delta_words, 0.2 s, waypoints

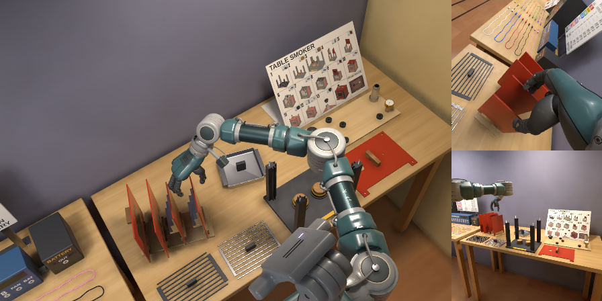R -211 1192 738, 1 100 -1, -89 0 -46, 60, tips 15 9 125, 23 84 126, 6 84 125, -10 41 65, -21 39 59. Base. Camera 1477, -7 81 59, 100 9 0

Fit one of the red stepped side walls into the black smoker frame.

R left 50 down 13 near 9 tipaway 1 cw 9 tipleft 1 open 1t500500500i500500500m500500500r500500500l500500499 B500500500
